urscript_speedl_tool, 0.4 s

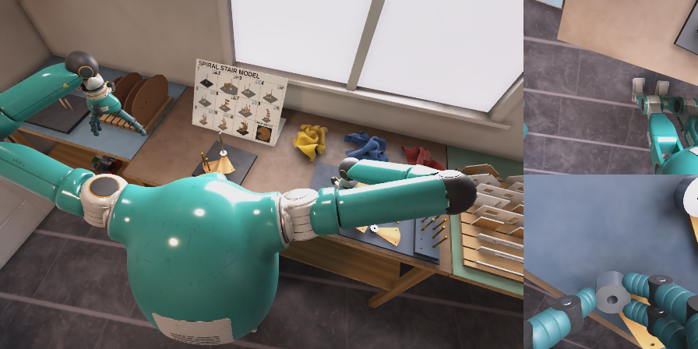R 297 935 479, 10 98 -16, 90 -1 45, 18, tips 0 -18 145, 12 17 146, -12 17 146. L -456 665 640, 0 100 0, 100 0 -6, 126, tips 0 75 145, 12 -74 147, -12 -74 147. Base. Camera 992, 0 82 58, 100 0 0

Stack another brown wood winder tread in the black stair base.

speedl(in_tool([0.123, -0.095, -0.156, 0.04, 0.03, 0.16]), a=5) # right
rq_move(249) # right
set_thumb([0.000, 0.000, 0.000]) # right
set_index([0.000, 0.000, 0.000]) # right
set_middle([0.000, 0.000, 0.000]) # right
speedl(in_tool([0.000, 0.000, 0.000, 0.00, 0.00, 0.00]), a=5) # left
rq_move(0) # left
set_thumb([0.000, 0.000, 0.000]) # left
set_index([0.000, 0.000, 0.000]) # left
set_middle([0.000, 0.000, 0.000]) # left
set_base([0.000, 0.000, 0.000])
